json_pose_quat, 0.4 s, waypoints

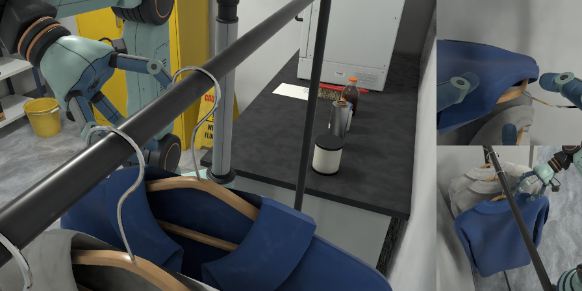R 396 -55 1450, 53 62 -58, 71 5 70, 73, tips 0 -45 147, 38 22 146, -39 23 147. Camera 808 -119 1687, -80 29 -53, 34 94 -1
{"arm": {"position": [0.396, -0.055, 1.450], "rotation": [0.042, 0.516, 0.723, 0.458], "gripper": 0.073, "thumb": [0.000, -0.045, 0.147], "index": [0.038, 0.022, 0.146], "middle": [-0.039, 0.023, 0.147]}}

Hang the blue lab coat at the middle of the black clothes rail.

{"arm": {"position": [0.436, -0.022, 1.400], "rotation": [0.043, 0.517, 0.722, 0.457], "gripper": 0.074, "index": [0.039, 0.022, 0.147]}}
